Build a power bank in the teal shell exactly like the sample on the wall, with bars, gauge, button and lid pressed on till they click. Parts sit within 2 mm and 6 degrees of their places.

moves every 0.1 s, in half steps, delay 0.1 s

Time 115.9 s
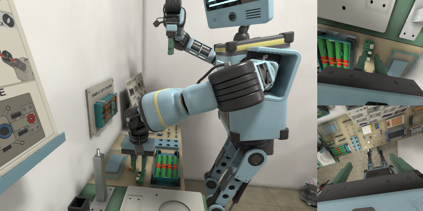C518 R516506482500600500514500599110e535487548 L485609384500600500400500509024e543519346

L500518497
L500516497
L500510500
hold
L500500500
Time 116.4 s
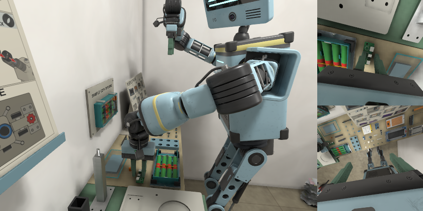C518 R516506482500600500514500599110e535487548 L485613384500600500400500508024e542520347

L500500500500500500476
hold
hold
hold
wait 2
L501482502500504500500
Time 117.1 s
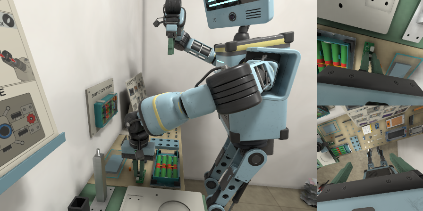C518 R516506482500600500514500599110e535487548 L485613384500600500400500508009e542520347

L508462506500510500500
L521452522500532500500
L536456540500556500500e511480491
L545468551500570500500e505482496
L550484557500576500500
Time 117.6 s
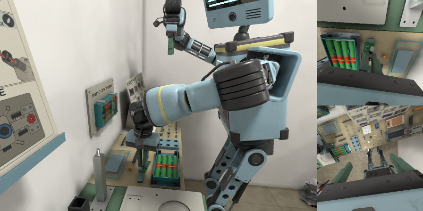C518 R516506482500600500514500599110e535487548 L491603390499600500408499539009e545516345

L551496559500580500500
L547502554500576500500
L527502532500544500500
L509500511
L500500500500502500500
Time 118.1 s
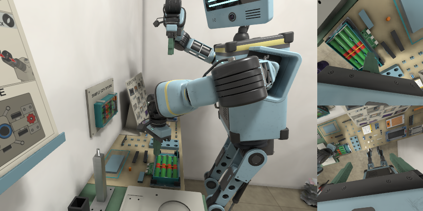C518 R516506483500600500514500599110e535487548 L501602403499600500444499583000e544516346

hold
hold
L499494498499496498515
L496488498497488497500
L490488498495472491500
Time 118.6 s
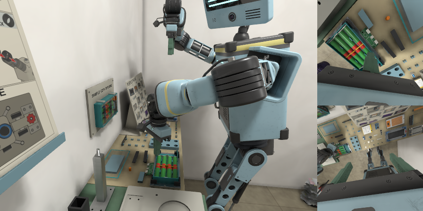C518 R516506482500600500514500599110e535487548 L501601403500600500443500582008e543516346

L486492496492456484500
L482496494489446480500
L479500494488442479500
L481504495488440479500e465498534
L481510495486442480500e467502535
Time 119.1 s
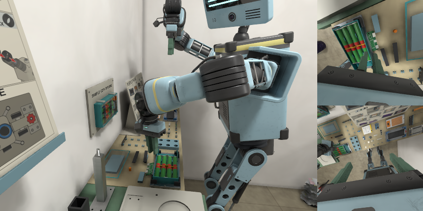C518 R516506482500600500514500599110e535487548 L497600401518598495414518547015e535516353

L483528496488448482500e468514534
L486544499492456484500e473524530
L492544499495472491500e481524521
L494532499499488498500e492514512
L499518498
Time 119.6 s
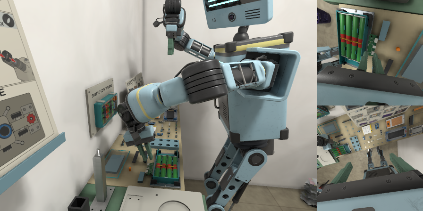C518 R516506482500600500514500599110e535487548 L493609401533594497406533509015e528520360

L500506500
hold
hold
hold
hold
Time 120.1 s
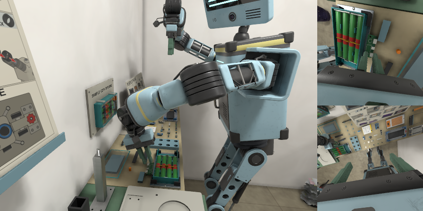C518 R516506482500600500514500599110e535487548 L493610401533594498406533509015e528521360

hold
L500506500499500498500
L498514501
L498520501499500498500
L498518501499498498500
hold
